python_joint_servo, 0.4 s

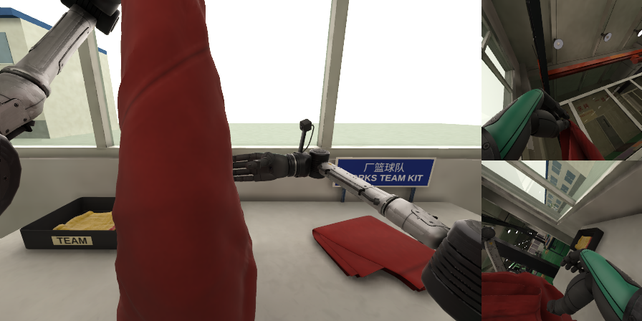R joints 108 14 -78 30 -12 82 -163, 642 10 1096, -70 71 8, 70 70 -14, 73, tips 15 3 125, 21 91 125, 4 91 125, -13 91 122, -27 93 108. L joints 128 6 -15 25 148 -92 -34, 465 85 1446, -57 -80 -21, 10 18 -98, 0, tips 15 -40 125, 22 -52 126, 2 -47 124, -12 -47 122, -28 -49 109. Torso joints 130. Base. Head 0 -2. Camera 227 0 1212, 97 0 -25, 0 -100 0
right.servo_j([1.882, 0.245, -1.363, 0.531, -0.216, 1.434, -2.847])
right.gripper.move(0.073)
right.move_thumb(0.015, 0.003, 0.125)
right.move_index(0.021, 0.091, 0.125)
right.move_middle(0.004, 0.091, 0.125)
right.move_ring(-0.013, 0.091, 0.122)
right.move_little(-0.027, 0.093, 0.108)
left.servo_j([2.243, 0.110, -0.265, 0.436, 2.580, -1.612, -0.588])
left.gripper.move(0.000)
left.move_thumb(0.015, -0.040, 0.125)
left.move_index(0.022, -0.052, 0.126)
left.move_middle(0.002, -0.047, 0.124)
left.move_ring(-0.012, -0.047, 0.122)
left.move_little(-0.028, -0.049, 0.109)
torso.move(0.130)
base.move(0.000, 0.000, 0.000)
head.move(-0.001, -0.036)

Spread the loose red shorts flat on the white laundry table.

right.servo_j([1.882, 0.246, -1.363, 0.532, -0.216, 1.433, -2.847])
right.move_index(0.021, 0.090, 0.125)
right.move_middle(0.004, 0.090, 0.125)
right.move_little(-0.027, 0.092, 0.108)
left.servo_j([2.285, 0.071, -0.240, 0.334, 2.608, -1.687, -0.587])
left.move_thumb(0.020, -0.077, 0.106)
left.move_index(0.018, -0.028, 0.115)
left.move_middle(0.005, -0.039, 0.120)
head.move(-0.001, -0.034)
